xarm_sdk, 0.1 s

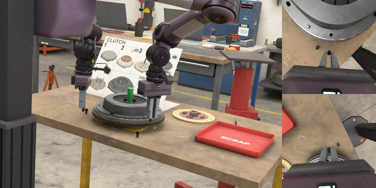R 316 -253 885, 0 0 -100, -90 43 0, 10. L 317 60 852, 0 0 -100, -86 -51 0, 12. Base. Camera -870 -909 1296, 83 50 -24, 53 -84 9
right.set_servo_cartesian([316.2, -253.2, 884.8, 179.9, -0.1, -115.6])
right.set_gripper_position(80)
left.set_servo_cartesian([317.0, 59.8, 852.1, 179.8, 0.3, -59.2])
left.set_gripper_position(91)
base.move(0.0, 0.0, 0.0)

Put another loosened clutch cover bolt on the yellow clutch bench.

right.set_servo_cartesian([316.2, -253.2, 847.7, 180.1, 0.0, -121.2])
right.set_gripper_position(3)
left.set_servo_cartesian([317.6, 60.2, 836.3, 179.9, 0.1, -59.1])
left.set_gripper_position(3)
